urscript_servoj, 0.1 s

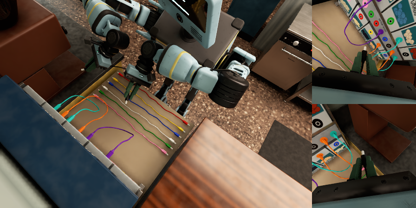R joints 160 46 -111 125 -105 101 -78, 503 -283 253, 56 -47 -68, -55 -83 12, 14. L joints 154 7 -97 108 -104 85 -38, 498 -43 259, 72 -1 -69, 44 -76 48, 14. Torso joints 372. Base. Camera 734 234 899, -39 -23 -89, -61 79 7
servoj([2.7982, 0.7969, -1.9362, 2.1836, -1.8358, 1.7589, -1.3668]) # right
rq_move(223) # right
servoj([2.6816, 0.1239, -1.6923, 1.8768, -1.8212, 1.4886, -0.6560]) # left
rq_move(223) # left
set_torso([0.372])
set_base([0.000, 0.000, 0.0000])

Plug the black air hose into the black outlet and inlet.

servoj([2.7225, 0.8437, -1.8602, 2.0897, -1.9247, 1.6849, -1.6125]) # right
rq_move(255) # right
servoj([2.6420, 0.0820, -1.6864, 1.7777, -1.9198, 1.3498, -0.7649]) # left
rq_move(255) # left
set_torso([0.374])
set_base([0.000, 0.000, 0.0001])
